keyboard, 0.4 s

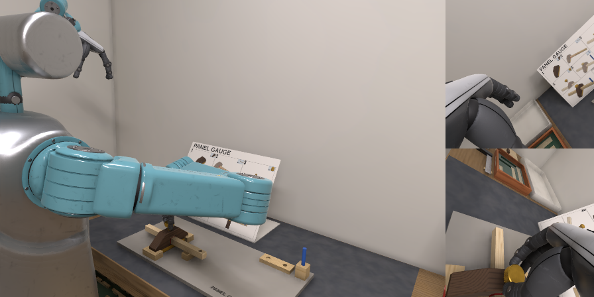R -148 455 914, 0 100 -1, -32 1 95, 21, tips 14 28 124, 23 65 125, 6 65 125. L -425 19 1078, 0 100 0, -61 0 -79, 96, tips 15 12 123, 21 -106 124, 4 -106 125. Base. Camera 553, 1 23 97, 100 -4 0

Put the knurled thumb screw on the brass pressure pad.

R> w1 e42 x15
